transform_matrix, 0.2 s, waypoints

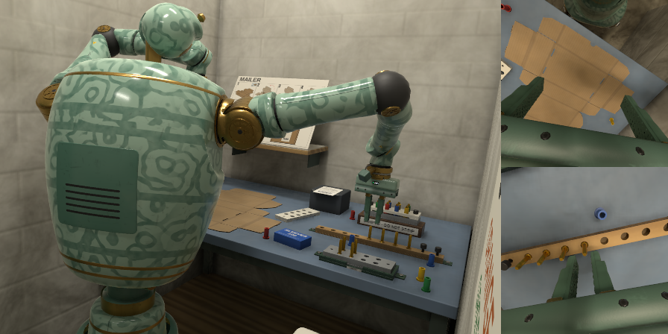R 337 -572 878, 0 1 -100, 30 95 1, 20. L 349 -15 1093, 0 0 -100, 0 100 0, 110. Base. Camera -804 -455 1203, 96 21 -18, 23 -97 7
right matrix: -0.953 0.301 -0.004 0.337 0.301 0.953 0.011 -0.572 0.007 0.010 -1.000 0.878; gripper: 0.020
left matrix: -1.000 -0.001 -0.001 0.349 -0.001 1.000 0.001 -0.015 0.001 0.001 -1.000 1.093; gripper: 0.110
base: 0.000 0.000 0.000

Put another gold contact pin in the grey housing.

right matrix: -0.950 0.311 -0.003 0.336 0.311 0.950 0.016 -0.571 0.008 0.014 -1.000 0.846
left matrix: -1.000 -0.001 0.000 0.348 -0.001 1.000 0.000 -0.015 0.000 0.000 -1.000 1.093
